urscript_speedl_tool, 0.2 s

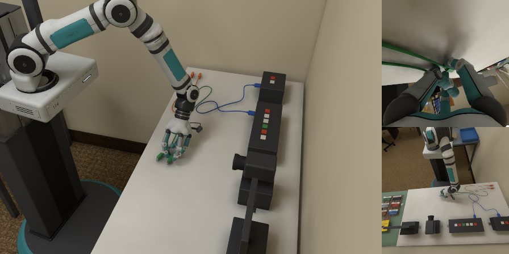R -72 993 974, -24 81 -53, -34 -59 -74, 39, tips 0 28 100, 10 -4 147, 20 28 147, -12 16 147, -19 -6 146. Base. Camera 1012, 0 66 75, 100 0 0

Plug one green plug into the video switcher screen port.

speedl(in_tool([0.025, -0.004, 0.003, 0.00, 0.28, -0.39]), a=5)
rq_move(191)
set_thumb([0.000, 0.000, 0.000])
set_index([0.000, 0.000, 0.000])
set_middle([0.000, 0.000, 0.000])
set_ring([0.000, 0.000, 0.000])
set_little([0.000, 0.000, 0.000])
set_base([0.000, 0.000, 0.00])
